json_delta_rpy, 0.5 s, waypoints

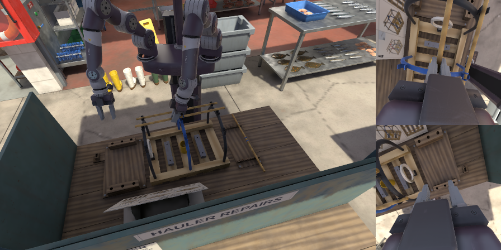R 475 -316 333, 34 6 -94, 18 -98 1, 48. L 452 24 317, 14 -35 -93, -94 -35 0, 11. Base. Camera 1114 207 1033, -65 -11 -75, -11 99 -5

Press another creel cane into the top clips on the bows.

{"left": {"position": {"x": 1.4, "y": 0.9, "z": -16.1}, "grip": 0.00}}
